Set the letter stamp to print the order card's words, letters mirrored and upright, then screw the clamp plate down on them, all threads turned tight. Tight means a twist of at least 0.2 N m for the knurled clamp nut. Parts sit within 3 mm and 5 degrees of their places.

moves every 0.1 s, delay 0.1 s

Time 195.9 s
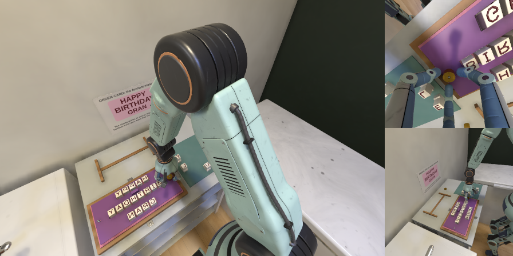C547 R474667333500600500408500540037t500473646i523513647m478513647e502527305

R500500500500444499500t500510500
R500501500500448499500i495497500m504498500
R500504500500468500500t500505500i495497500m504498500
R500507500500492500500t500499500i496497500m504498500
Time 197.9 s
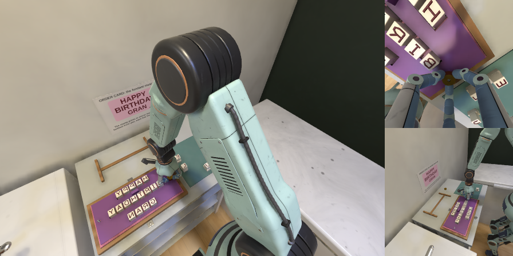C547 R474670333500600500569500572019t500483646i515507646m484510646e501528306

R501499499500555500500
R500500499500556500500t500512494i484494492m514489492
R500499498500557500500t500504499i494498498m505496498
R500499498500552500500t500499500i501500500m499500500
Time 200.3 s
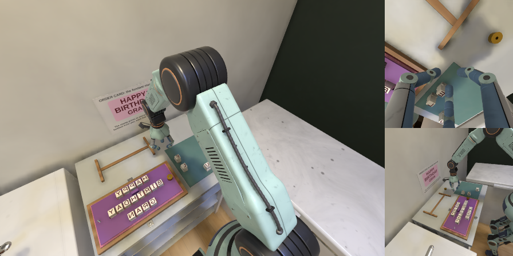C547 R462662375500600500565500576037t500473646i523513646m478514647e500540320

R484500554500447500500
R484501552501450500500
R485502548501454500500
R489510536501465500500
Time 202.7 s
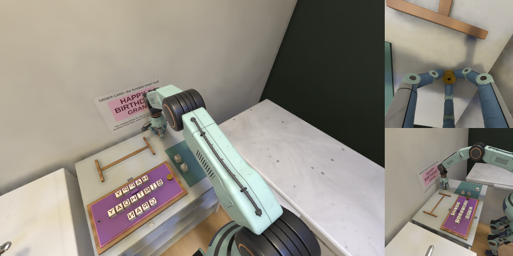C547 R453677404500600500464500593026t500479646i519511646m482510646e494575338

Rt500504500
Rt500503498i496498498m504497497
Rt500510495i488493494m513492493
Rt500515492i482489489m519489488
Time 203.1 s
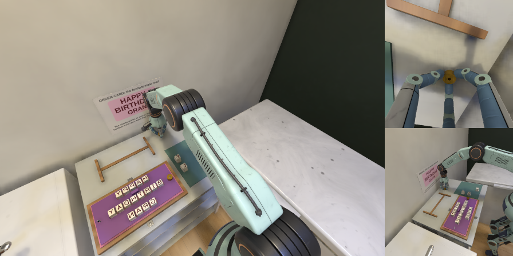C547 R453677404500600500464500593022t500481647i517510646m484509647e494575338

Rt500516492i480489488m521488487
Rt500516492i480489488
hold
Ri480488488
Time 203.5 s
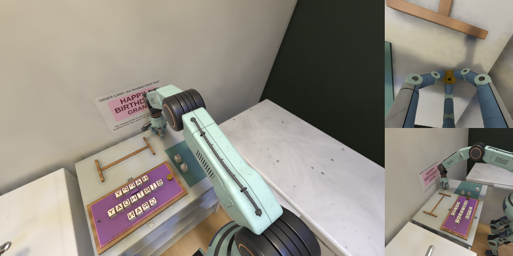C547 R453677404500600500464500593020t500482646i516510646m485508646e494575338

hold
hold
R500491500
R500481500
R500471498500498500500
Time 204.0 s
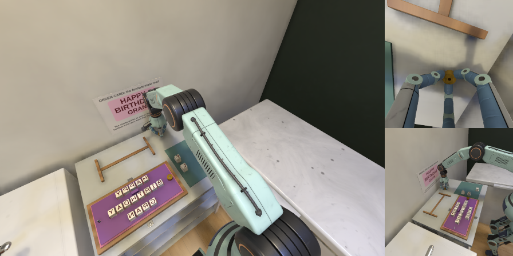C547 R453676404500600500464500593020t500482646i516510646m485508646e494574338

R498466493500494500500
R493472481500482499500
R488483467499468499500m521490488
R484492456499458499500
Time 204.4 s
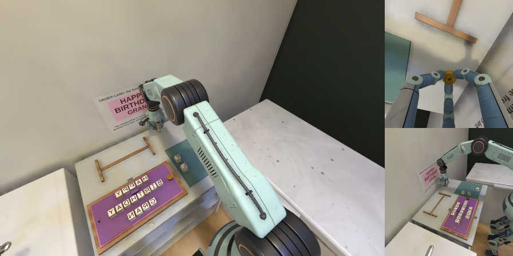C547 R451664401500600501452499588020t500482646i516510646m485508646e494564334

R482498451500453500500
R482500449500451500500
R482500448499450499500
R482500449499451499500
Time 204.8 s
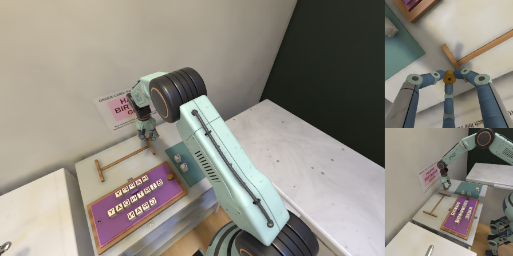C547 R444662380500600501408499539020t500482646i517509646m485508646e491551324

R481500449499451500500
R481499449499450500500
R482500450500451499500
R482500449500451499500
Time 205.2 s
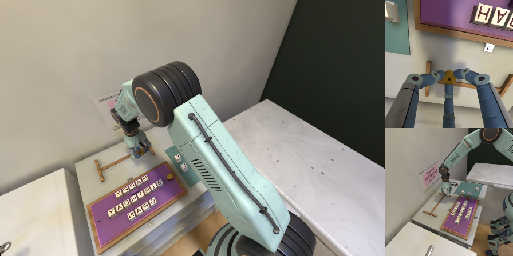C547 R436662358500600500406500466020t500482646i517509646m485508646e487544313

R481500449499451500500
R481500449499450500500
R482500451499452500500
R482499449500451499500
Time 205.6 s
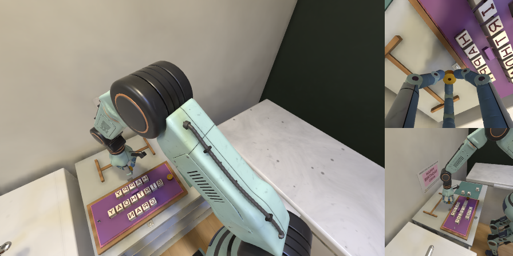C547 R428662336500600501453500412020t500482646i517509646m485508646e483540303

R482500449500451499500
R482500449499451500500
R482500450499452500500
R482500451499452500500
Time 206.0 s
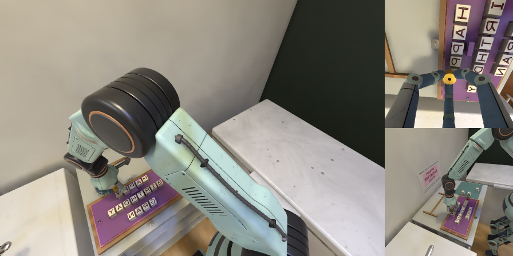C547 R420662314500600501526500403020t500482646i517509646m485508646e479538293

R483500453499454500500
R485500459500460500500
R488501467500468500500i480487487m521491488
R492503478499478500500
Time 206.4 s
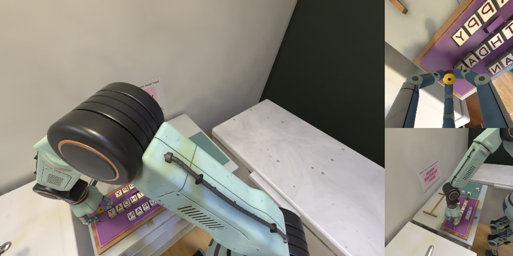C547 R413662294500600501580500441020t500482646i517509646m485508646e475538283

R495503487499487500500
R498502494500494500500
hold
R500500500
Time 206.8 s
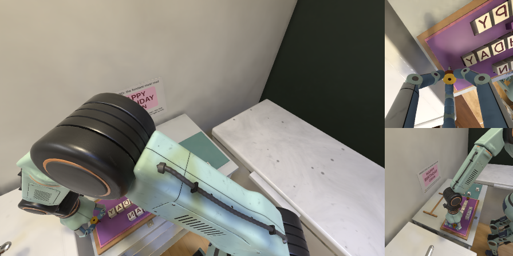C547 R410663287501600500592500461020t500482646i517509646m486509646e473539280

hold
Ri479489487m520489488
hold
hold
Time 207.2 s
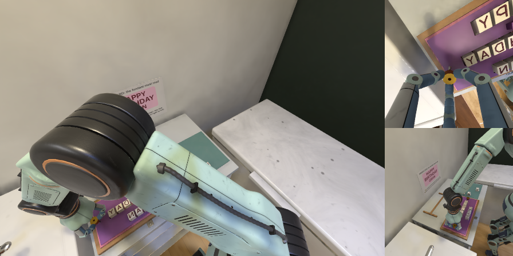C547 R410663287500600500592500461020t500482646i517509646m486509646e473539280

R500505502
R500510505500500501500
R500509504
R500506502
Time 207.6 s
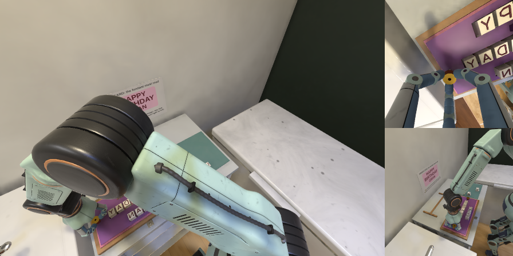C547 R410666288500600500592500461020t500482646i517509646m486509646e472540281

R500505500500498500500
R500505500500496500500
R501505500500494500500
R501505500500494500500
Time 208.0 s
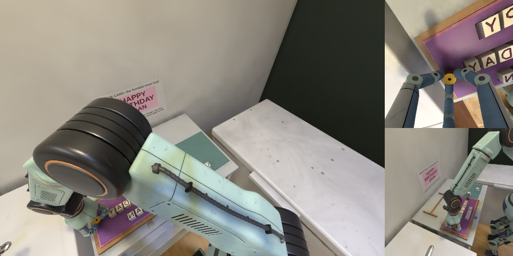C547 R410668288500600500594500465020t500482646i517509646m486509646e471542281

R501503500500496500500
hold
hold
R500500500500523500500
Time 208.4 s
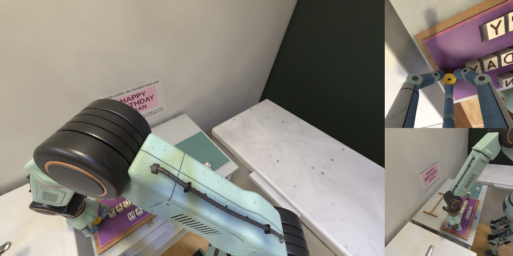C547 R410669288500600500595500469020t500482646i517509646m485509646e470542281

R500500500499546500500
R501500500499555500500
R501500500500555500500i478490487m519489488
R501500500500556500500
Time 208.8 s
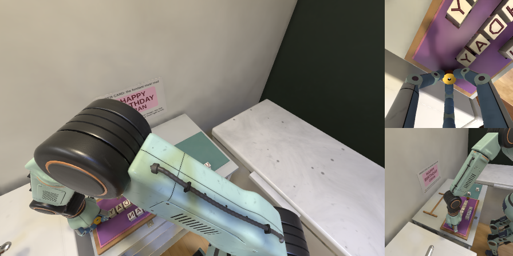C547 R410669288500600500557500418020t500482646i517508645m486509646e470542281

R501500499500555500500
R500500499500555500500
R500500499500556500500
R500500499499556501500
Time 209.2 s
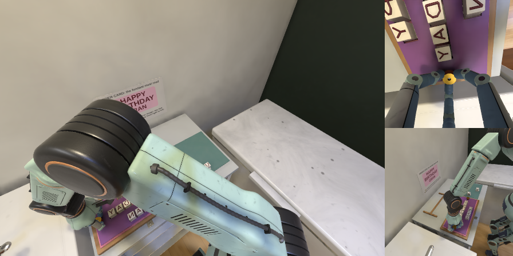C547 R410669288500600500478500402020t500482646i516509645m485508646e470543281

R500500499499556501500
R500500499500556500500
R500501499500556500500
R499500499499556500500
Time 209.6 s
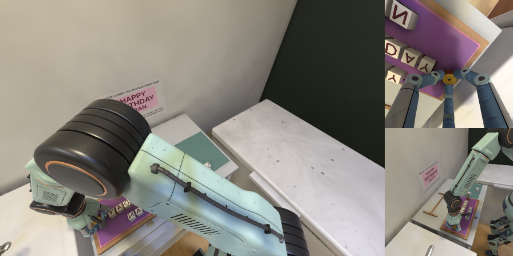C547 R411669288500600500413500451020t500482646i516509645m485508646e470542281

R499500499499556501500
R499501499500555501500
R499500499500555500500
R499500499500555500500
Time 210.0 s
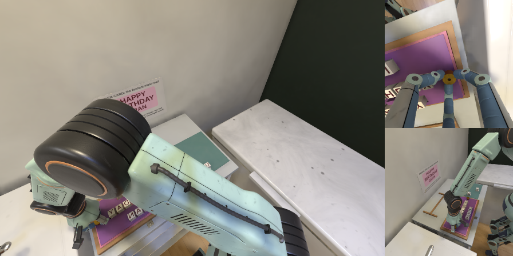C547 R411669288500600500405500531020t500482646i516509645m485508646e470542281

R498501499500556501500
R498500499500557501500i480489488m521491488
R498500500499556501500
R498501500499555501500
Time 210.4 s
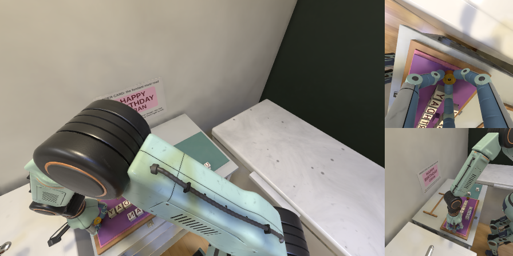C547 R411669288500600500460500591020t500482646i516509645m485509646e470543281

R499500500500556501500
R499500500500556501500
R499501500500556500500
R499501501500557500500
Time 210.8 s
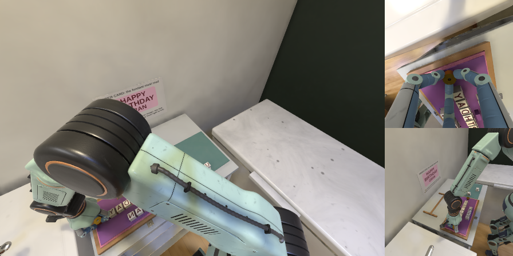C547 R411669288500600500541500591020t500482646i516509645m485509646e470542281

R499501501500555500500t500512495i484492492m515492492
R499501501500555501500t500504499i494497498m505497498
R500500501500552501500t500499500i501500500m499500500
R500497500500534500500t500497500i503501500m498502500
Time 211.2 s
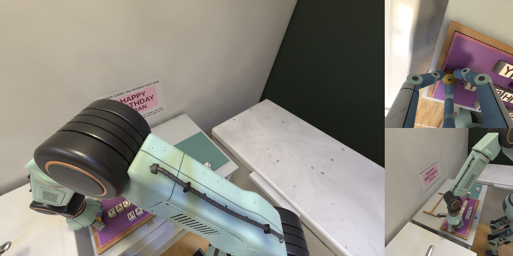C547 R410669288500600500595500532021t500482646i517509646m485509646e470543281

R500494500t500495500i504503500m496503500
R500495500500502500500t500494500i505504500m493504500
Rm494503500
R500500500i502502500m496501500
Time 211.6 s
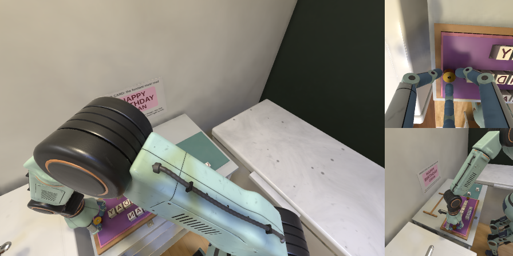C547 R410667288500600500599500513033t500475646i522512646m479513646e471542281

hold
R500500500500496500500
R500500500500475500500
R500500500500453500500
